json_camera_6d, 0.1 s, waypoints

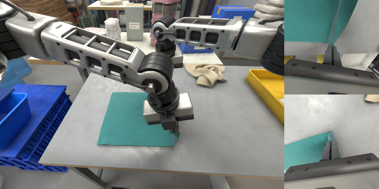R 108 -58 518, 20 69 69, 98 -9 -18, 3. L 94 101 363, 34 67 66, 94 -20 -28, 3. Base. Head 3 46. Camera 1166, 0 -70 -72
{"right": {"position": [0.108, -0.058, 0.518], "rotation": [0.061, -0.715, 0.696, 0.979, -0.094, -0.183], "gripper": 0.003}, "left": {"position": [0.094, 0.101, 0.363], "rotation": [0.054, -0.716, 0.696, 0.940, -0.198, -0.277], "gripper": 0.003}, "base": [0.000, 0.000, 0.000], "head": [0.051, 0.800]}

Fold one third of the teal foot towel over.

{"right": {"position": [0.073, -0.056, 0.522], "rotation": [0.059, -0.717, 0.694, 0.981, -0.087, -0.174], "gripper": 0.000}, "left": {"position": [0.058, 0.105, 0.367], "rotation": [0.054, -0.717, 0.695, 0.928, -0.220, -0.300], "gripper": 0.000}, "base": [0.000, 0.000, 0.000], "head": [0.049, 0.800]}
